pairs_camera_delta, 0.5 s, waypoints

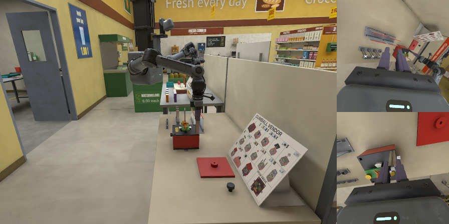R 183 39 1182, 3 95 31, -1 31 -95, 19. L 267 -343 1677, 17 95 -26, 20 -29 -93, 20. Base. Camera 631, -3 -95 -32

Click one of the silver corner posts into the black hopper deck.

R: position x=+0 y=+0 z=+1 rotation rx=+0.1 ry=-0.1 rz=+0.1 grip=+13 | L: position x=+0 y=+0 z=+1 | base forward=+0 left=+0 turn_left=+0.0
